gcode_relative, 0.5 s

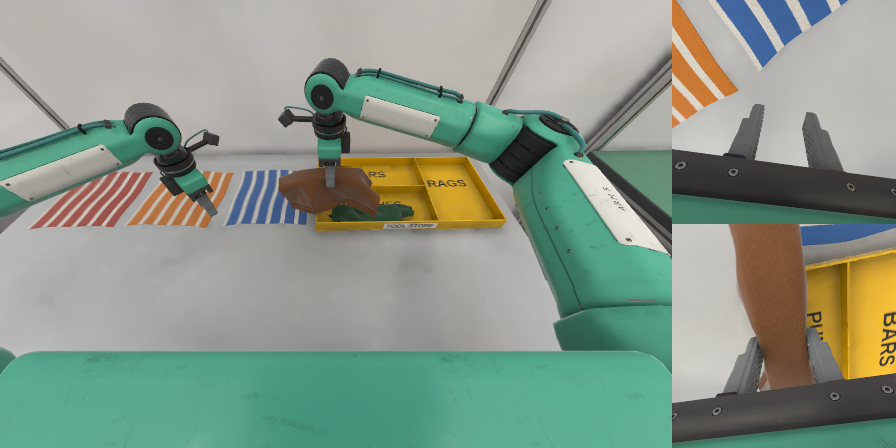R 579 16 980, 3 0 -100, 100 2 3, 43. L 517 330 932, 1 -1 -100, -69 -72 0, 39. Base. Head 0 52. Camera 131 2 1355, 61 0 -79, 0 -100 0

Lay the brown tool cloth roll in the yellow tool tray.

T1 G91 G1 X71.9 Y-43.7 Z-4.2 A-0.1 B-1.3 C0.0 S33.2
